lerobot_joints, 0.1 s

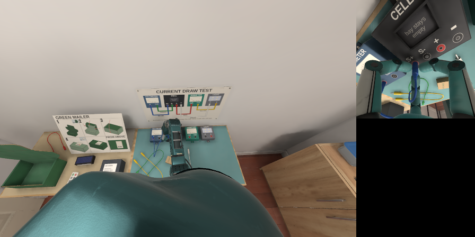R joints -39 17 81 17 -66 163, 393 309 47, -15 1 -99, -56 -83 8, 17, tips 0 -17 137, 14 8 136, -15 8 137. Torso joints 762. Base. Head 31 54. Camera 92 38 847, 50 30 -81, 52 -85 0
{"j1.pos": -38.8, "j2.pos": 16.7, "j3.pos": 81.1, "j4.pos": 17.1, "j5.pos": -65.6, "j6.pos": 163.3, "grip.pos": 12, "thumb_x.pos": 0.0, "thumb_y.pos": -17.3, "thumb_z.pos": 136.7, "index_x.pos": 14.5, "index_y.pos": 8.4, "index_z.pos": 136.3, "middle_x.pos": -14.7, "middle_y.pos": 8.5, "middle_z.pos": 136.6, "t1.pos": 762.4, "forward.pos": 0.0, "left.pos": 0.0, "turn_left.pos": 0.0, "pan.pos": 31.5, "tilt.pos": 54.4}

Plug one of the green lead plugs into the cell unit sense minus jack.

{"j1.pos": -38.7, "j2.pos": 17.1, "j3.pos": 86.4, "j4.pos": 16.4, "j5.pos": -71.0, "j6.pos": 165.0, "grip.pos": 22, "thumb_x.pos": 0.0, "thumb_y.pos": -27.3, "thumb_z.pos": 136.6, "index_x.pos": 23.5, "index_y.pos": 13.4, "index_z.pos": 136.3, "middle_x.pos": -23.7, "middle_y.pos": 13.5, "middle_z.pos": 136.5, "t1.pos": 762.5, "forward.pos": 0.2, "left.pos": 0.0, "turn_left.pos": 0.0, "pan.pos": 31.4, "tilt.pos": 54.4}
